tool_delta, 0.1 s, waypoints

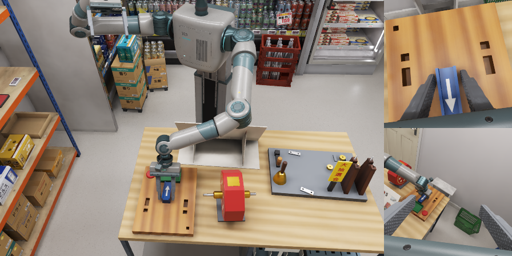R -362 605 1140, 18 51 -84, -93 -20 -32, 128. L -149 1168 699, -2 91 -41, -100 0 7, 50. Base. Camera 1216, -2 72 69, 100 3 0

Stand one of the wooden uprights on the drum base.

R500500501500500500500 L503501469500500500500 B500500500
